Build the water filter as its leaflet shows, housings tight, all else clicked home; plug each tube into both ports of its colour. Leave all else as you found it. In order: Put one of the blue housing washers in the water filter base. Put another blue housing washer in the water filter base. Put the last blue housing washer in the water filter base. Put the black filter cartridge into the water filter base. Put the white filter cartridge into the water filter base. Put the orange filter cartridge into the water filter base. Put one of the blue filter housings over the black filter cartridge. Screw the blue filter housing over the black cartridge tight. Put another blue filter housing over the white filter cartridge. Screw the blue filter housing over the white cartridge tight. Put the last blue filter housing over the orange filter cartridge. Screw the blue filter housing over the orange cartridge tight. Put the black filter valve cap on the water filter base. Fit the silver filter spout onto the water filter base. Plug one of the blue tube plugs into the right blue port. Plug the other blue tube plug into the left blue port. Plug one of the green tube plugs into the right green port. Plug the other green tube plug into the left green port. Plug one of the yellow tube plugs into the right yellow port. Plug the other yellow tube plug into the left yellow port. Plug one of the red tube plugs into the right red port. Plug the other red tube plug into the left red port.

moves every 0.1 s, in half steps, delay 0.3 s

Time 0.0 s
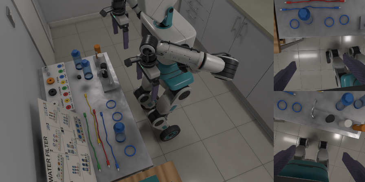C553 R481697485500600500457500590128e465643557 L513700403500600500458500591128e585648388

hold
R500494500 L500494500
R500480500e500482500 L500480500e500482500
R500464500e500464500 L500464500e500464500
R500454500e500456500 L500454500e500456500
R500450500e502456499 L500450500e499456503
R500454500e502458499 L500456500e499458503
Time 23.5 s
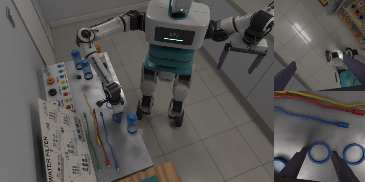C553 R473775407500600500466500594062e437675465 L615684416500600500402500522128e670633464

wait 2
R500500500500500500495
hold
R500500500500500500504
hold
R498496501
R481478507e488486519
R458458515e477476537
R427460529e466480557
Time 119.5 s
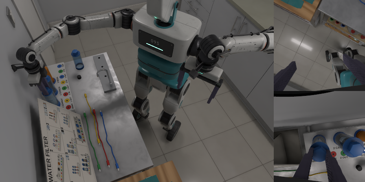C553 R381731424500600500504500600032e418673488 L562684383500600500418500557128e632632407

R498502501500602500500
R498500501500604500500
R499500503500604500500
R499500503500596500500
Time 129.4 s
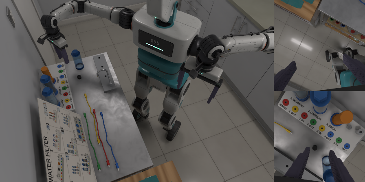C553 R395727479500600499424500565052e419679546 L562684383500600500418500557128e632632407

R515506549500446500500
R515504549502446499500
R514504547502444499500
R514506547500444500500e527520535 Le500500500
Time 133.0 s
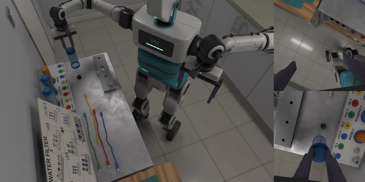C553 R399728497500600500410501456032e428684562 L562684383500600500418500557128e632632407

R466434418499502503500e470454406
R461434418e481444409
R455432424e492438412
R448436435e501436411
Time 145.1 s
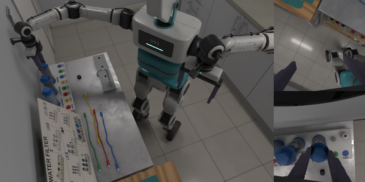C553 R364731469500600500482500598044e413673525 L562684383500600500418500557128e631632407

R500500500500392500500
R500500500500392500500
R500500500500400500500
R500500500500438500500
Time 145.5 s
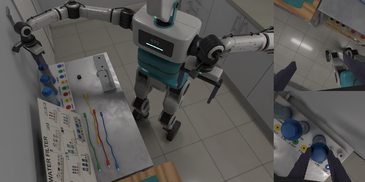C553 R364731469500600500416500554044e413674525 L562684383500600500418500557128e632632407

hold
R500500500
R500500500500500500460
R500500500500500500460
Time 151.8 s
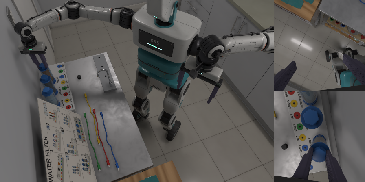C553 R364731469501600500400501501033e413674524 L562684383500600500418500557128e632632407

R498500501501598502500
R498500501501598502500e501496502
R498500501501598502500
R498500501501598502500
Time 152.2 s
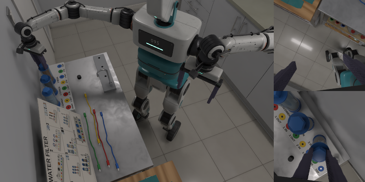C553 R364732469501600500412501548033e413674525 L562684383500600500418500557128e632632407

R498500501501598502500
R498500501503598501500e501498497
R498500501502598499500
R498500501502600499500
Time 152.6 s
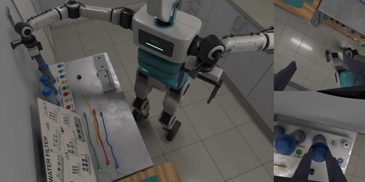C553 R364732469500600499468501595033e413674525 L562684383500600500418500557128e632632407

R498500501502600499500e501496497
R498500501502598499500
R498500501502594499500
R498500501502576499500
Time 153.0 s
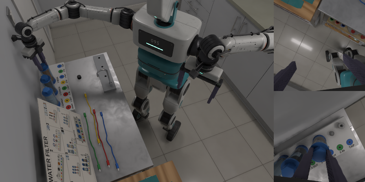C553 R364732468500600500542500591033e413674525 L562684383500600500418500557128e632632407

R498500501502558499500e502492496
R498500501500550500500
R498500501500546500500
R498500501500534500500
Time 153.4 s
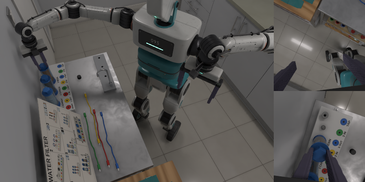C553 R364732468500600500589500545033e413674525 L562684383500600500418500557128e632632407

hold
R498500501500512500500
hold
R498500501500510500511
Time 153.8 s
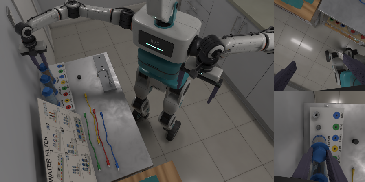C553 R364732469500600500598500520035e413673525 L562684383500600500418500557128e631632407

hold
hold
hold
hold
hold
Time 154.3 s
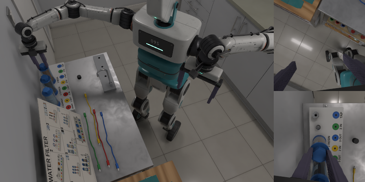C553 R364732469500600500598500518045e413673525 L562684383500600500418500557128e631632407

hold
R500470500
R507444500503500501500
R543458502511496503500
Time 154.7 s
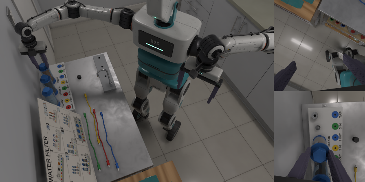C553 R364732469500600500599500515045e413673525 L562684383500600500418500557128e631632407

R577490505518492503500
R592516506521492504500
R593536508523492503500
R577562508523492503500e498508501
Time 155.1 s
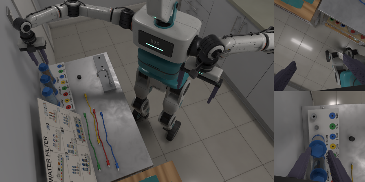C553 R368724469499600504599501516045e414671525 L562684383500600500418500557128e631632407

R556584509523492503500e495510484
R534598506523490503500e494518474
R517598506520492502500e493520465
R506560503512496500500
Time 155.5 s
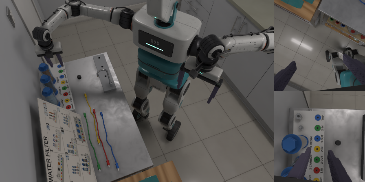C553 R387731471494598520597501522045e414672528 L562684383500600500418500557128e631632407

R501518502
hold
hold
B498500500
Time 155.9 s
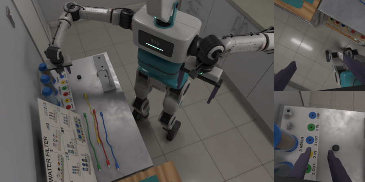C553 R392750472491594533596500528045e413676522 L562684383500600500418500557128e632632407

B490500503
B476500508
B462500512
B454499514
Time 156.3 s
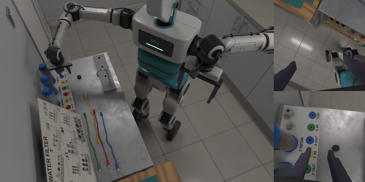C553 R392750472491594533596500528045e413676523 L562684383500600500418500557128e632632407

B455499514
B465500511
B482500506
hold
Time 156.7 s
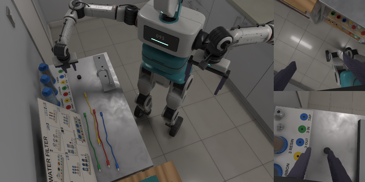C553 R401750479490594533595500531045e420676531 L574684396500600500416500554128e642632422

R497504495
hold
hold
hold
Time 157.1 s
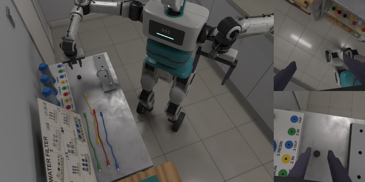C553 R407749485489594532594500533045e425676536 L582684405500600500415500552128e650632433

hold
R500502500500496500500
R498504501500476500500
R497508499500454500500
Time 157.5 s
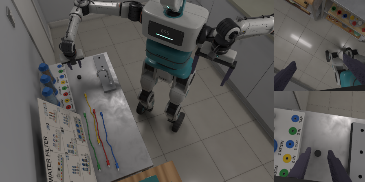C553 R406750484489594532594500533045e424676536 L581684404500600500415500552128e649632432

R497512499500444500500
R497512499500442500500
R497512499500444500500
R497512499500444500500
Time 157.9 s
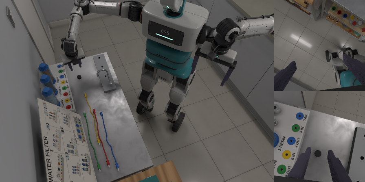C553 R406751484484594530587500549045e425676538 L581684404500600500415500552128e649632432

R499512498500444500500
R499512498500444500500
R498512497500444500500e508504537
R500512496499444498500e510504541
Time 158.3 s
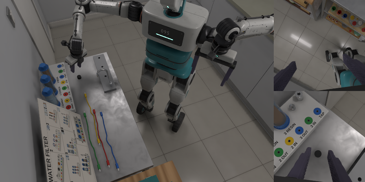C553 R405753484472594520558500582045e425678545 L581684404500600500415500552128e649632432

R501510497499444498500e512508544
R502510499500446500500
R502506499500466500500
R502502499500490500500
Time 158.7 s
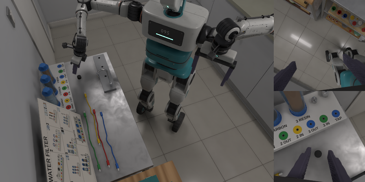C553 R405756483467594506518500598045e427680553 L581684404500600500415500552128e649632432

R499500498
hold
hold
hold
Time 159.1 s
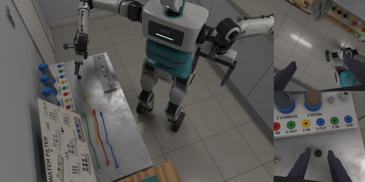C553 R405757483466594497492500600045e429681559 L581684404500600500415500552128e649632432

R500532500
R502564499
R502572499
R501562502
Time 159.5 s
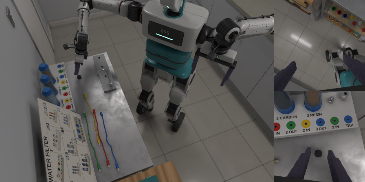C553 R405758483466594497492500600045e429681559 L581684404500600500415500552128e649632432

R501538502
R500516500
hold
R500502500
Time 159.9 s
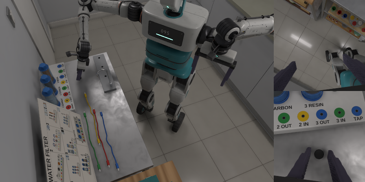C553 R405773483466594498493500600045e427683555 L581684404500600500415500552128e649632432

R502500499500500500460
R500500500500500500460
R500500500500500500460
hold
R500500500500500500460
R500500500500500500475
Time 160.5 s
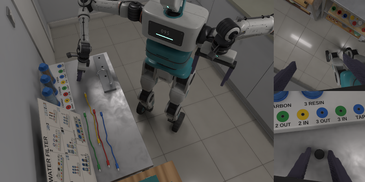C553 R405774483466594497493500600045e427683555 L581684404500600500415500552128e649632432

hold
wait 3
R490476503500484500500
R474452506500468500500
R453450514500458500500
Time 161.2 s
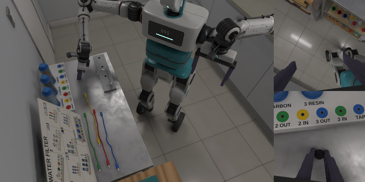C553 R405774483466594497493500600025e427683555 L581684404500600500415500552128e649632432

R431460520500448500500
R421466519500444500500
R417470516501444502500
R417474509501442502500
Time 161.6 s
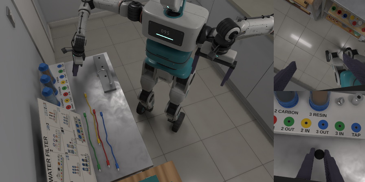C553 R398765485468594489467500595025e430683563 L581684404500600500415500552128e649632432

R418480502499442503500
R417486493499442503500
R418492488501442502500
R424494482501448502500e472482421
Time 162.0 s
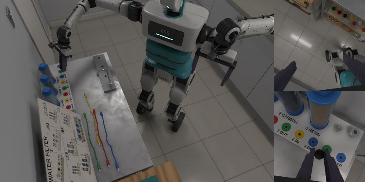C553 R380759488476594476431501572025e433684569 L581684404500600500415500552128e649632432

R431496481501454502500
R446496483500464504500
R474500492501482502500
R493500500501496502500
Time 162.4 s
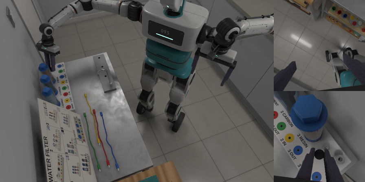C553 R362757484488594468408501539025e428681557 L581684404500600500415500552128e649632432

hold
hold
R500506500
R500512500
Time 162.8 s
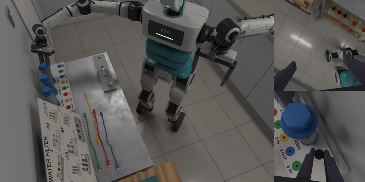C553 R357757483491594467404500527025e425681546 L581684404500600500415500552128e649632432

R500518500
R500520500
R500512500
hold
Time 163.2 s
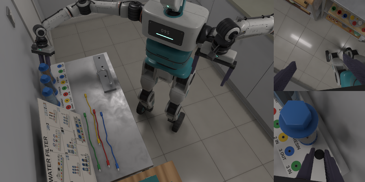C553 R357758483491594467404500527025e425681546 L581684404500600500415500552128e649632432

hold
R500512500
R500522500
R498522501
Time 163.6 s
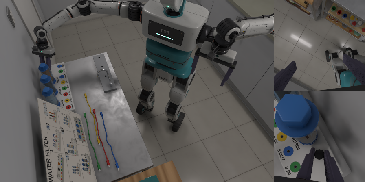C553 R357760483491594467404500527025e425682546 L581684404500600500415500552128e649632432

R498528501
R498532501
R499534503
R499524503
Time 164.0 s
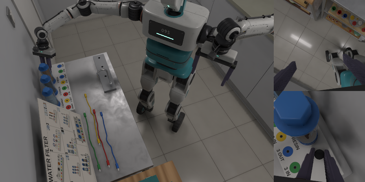C553 R358762483491594467404500527025e425683545 L582684405500600500415500552128e649632432

R499512503
R499504503
R498496501
R498494501
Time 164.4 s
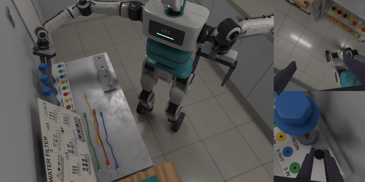C553 R358762482490594466404500527025e425683545 L582684405500600500415500552128e649632432

hold
hold
R498494501500500500511
hold
hold
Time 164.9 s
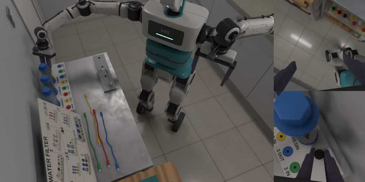C553 R358762482491594467404500527025e425683546 L581684404500600500415500552128e649632432

hold
hold
hold
hold
hold
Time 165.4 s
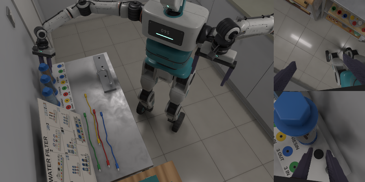C553 R357761483491594467404500527036e425683546 L581684404500600500415500552128e649632432

hold
R504468500500492500500
R516438500502484499500
R549442501503468501500e508478533 Le500502500
R584462501503452501500
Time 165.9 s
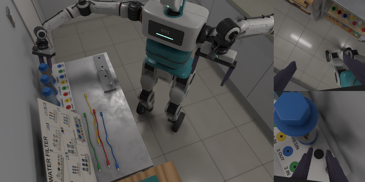C553 R358761483491594467404500526036e425683545 L581684404500600500415500552128e649632432

R603474502503446498500
R607478500503444498500
R607478497504444500500
R607476497504444500500
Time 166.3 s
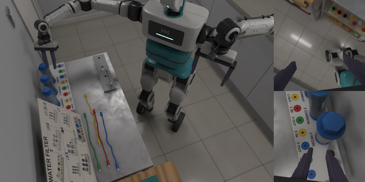C553 R371749483500595468400499499036e427679553 L581684404500600500415500552128e649632432

R604474492503444501500
R603472486503444501500
R602468480504444500500
R600464476504444500500
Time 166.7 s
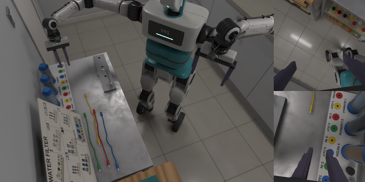C553 R394744482511596473409499458036e429680561 L581684404500600500415500552128e649632432

R597462471503444501500
R593462469503446501500e490476464
R592460467503446501500e489470458
R590458463501444502500e489468451
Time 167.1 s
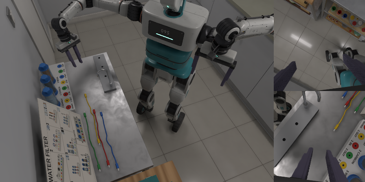C553 R416737478519597483435499424036e429679560 L581684404500600500415500552128e649632432

R587460463501444502500
R585462464501446502500
R582466466501446502500
R578474468501446502500
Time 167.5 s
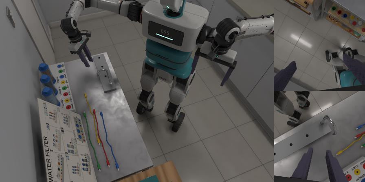C553 R436728470522597493472500404036e427674551 L581684404500600500415500552128e649632432

R566494470498446501500
R551510477498450501500e503486450
R528510488498470501500e503488470
R510502497500490500500
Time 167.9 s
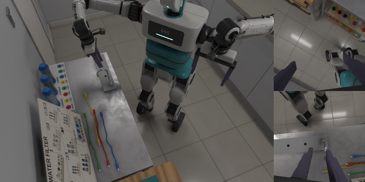C553 R453721463521598503514500401036e426667536 L581684404500600500415500552128e649632432

hold
hold
hold
hold
